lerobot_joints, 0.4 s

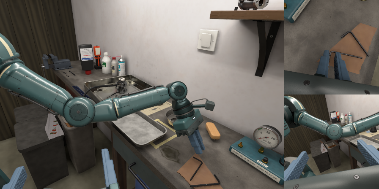R joints 31 28 -20 104 -58 83 -59, 385 -59 235, -31 95 -7, 95 31 2, 110. L joints 58 -9 28 50 -3 -82 126, 697 188 54, 42 -34 -84, -64 -77 -1, 13. Torso joints 457. Camera 497 -241 445, 1 91 -42, 100 0 3
{"right_j1.pos": 31.4, "right_j2.pos": 28.4, "right_j3.pos": -20.0, "right_j4.pos": 103.8, "right_j5.pos": -58.0, "right_j6.pos": 83.2, "right_j7.pos": -59.1, "right_grip.pos": 100, "left_j1.pos": 58.2, "left_j2.pos": -9.1, "left_j3.pos": 28.4, "left_j4.pos": 49.9, "left_j5.pos": -3.0, "left_j6.pos": -82.3, "left_j7.pos": 126.1, "left_grip.pos": 12, "t1.pos": 456.8}

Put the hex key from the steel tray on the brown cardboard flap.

{"right_j1.pos": 31.5, "right_j2.pos": 28.4, "right_j3.pos": -20.0, "right_j4.pos": 103.8, "right_j5.pos": -58.0, "right_j6.pos": 83.2, "right_j7.pos": -59.1, "right_grip.pos": 100, "left_j1.pos": 55.8, "left_j2.pos": -13.6, "left_j3.pos": 27.0, "left_j4.pos": 72.1, "left_j5.pos": -4.8, "left_j6.pos": -100.6, "left_j7.pos": 127.3, "left_grip.pos": 45, "t1.pos": 456.8}
